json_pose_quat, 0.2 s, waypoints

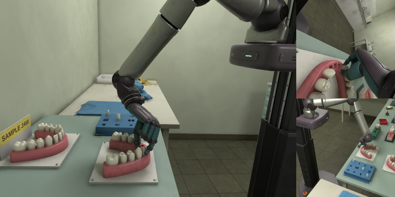R 498 199 54, 18 41 -89, -87 49 5, 5, tips 14 32 124, 16 58 126, 7 45 63, -10 43 56, -22 42 51. Base. Camera 529 755 352, -7 -97 -24, -100 6 4
{"arm": {"position": [0.498, 0.199, 0.054], "rotation": [0.186, -0.486, 0.843, 0.136], "gripper": 0.005, "thumb": [0.014, 0.032, 0.124], "index": [0.016, 0.058, 0.126], "middle": [0.007, 0.045, 0.063], "ring": [-0.010, 0.043, 0.056], "little": [-0.022, 0.042, 0.051]}, "base": [0.000, 0.000, 0.000]}

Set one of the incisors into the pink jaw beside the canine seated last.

{"arm": {"position": [0.498, 0.199, 0.053], "rotation": [0.185, -0.486, 0.843, 0.137], "gripper": 0.000, "thumb": [0.017, 0.043, 0.121], "index": [0.018, 0.047, 0.122], "little": [-0.021, 0.041, 0.052]}}
